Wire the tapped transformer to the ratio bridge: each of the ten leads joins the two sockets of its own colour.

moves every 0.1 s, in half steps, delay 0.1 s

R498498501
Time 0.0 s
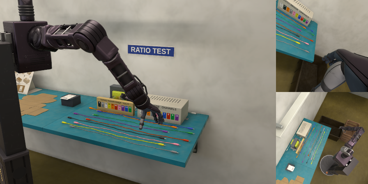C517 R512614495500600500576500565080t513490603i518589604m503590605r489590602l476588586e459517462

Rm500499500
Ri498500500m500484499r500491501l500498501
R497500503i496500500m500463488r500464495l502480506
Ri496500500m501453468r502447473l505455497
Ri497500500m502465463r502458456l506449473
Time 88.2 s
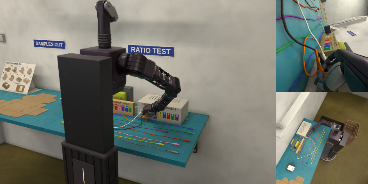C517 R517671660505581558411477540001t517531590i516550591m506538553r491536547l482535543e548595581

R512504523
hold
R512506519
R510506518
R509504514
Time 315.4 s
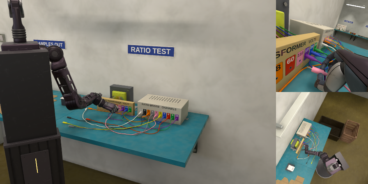C517 R460672676537586536589478461002t515528590i517547591m506537553r491536547l481535543e401626607

Rt501506497i500495497
Rt501503499i501497499
hold
R498498501r500500501l501499500
R504500507500502500500t500504498i500496498m500500501
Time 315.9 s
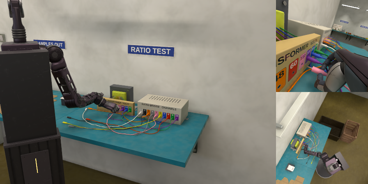C517 R460672677539586535588477458002t515527590i516547592m506537553r491536547l481535543e400626608

R508502512500506500500
R509502514
R506500511
R503498510
R502498508
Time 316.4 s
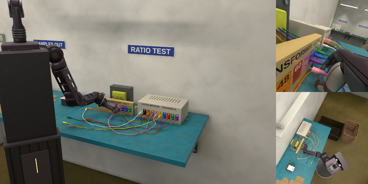C517 R462672679540586533587477456002t515527590i515547592m506537554r491536548l482534543e401625613

R502500506
R502498506
R499498504
hold
hold
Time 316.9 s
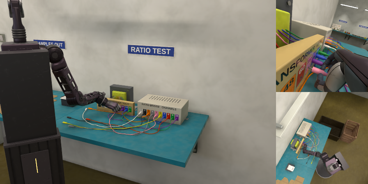C517 R463672681540586533587477456002t515527590i515547592m506537554r491536548l482534543e401624614

hold
R498498501t501507497i501493496r500499500l500500501
R497496503t501511494i502490493
R497494503t502512494i503489493
R497496505t502513494i502488493m500500499r500501499l500501499
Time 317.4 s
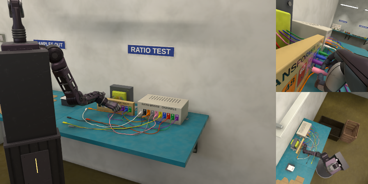C517 R463672681540586533587477456001t515528590i517547591m506537554r491535548l482534544e401624615

R500498506t502515492i502486491
R501498508t502513494i503488493
R503498510t502515492i503486491
R504498511t503517490i504484489
R504498511t503520488i504481487
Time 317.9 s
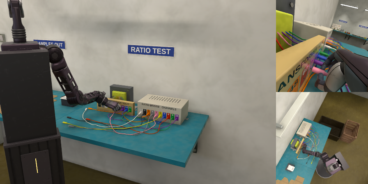C517 R463672682539586533587477456001t514528590i515547591m506537553r491536547l481535543e402624616

R502498514t504522486i505480484
R504498513t505524484i506478482
R507498515t505524483i506477481
R507498515i506477480
R506498517
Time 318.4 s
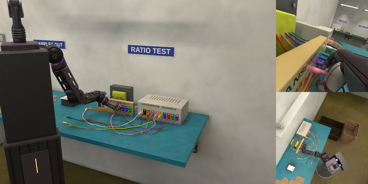C517 R464672684540586533587477455000t513529590i515547592m506537553r491536547l481535543e402623619

R504498520
R502498520
R502496520
R504496518
R506496517
R507496515
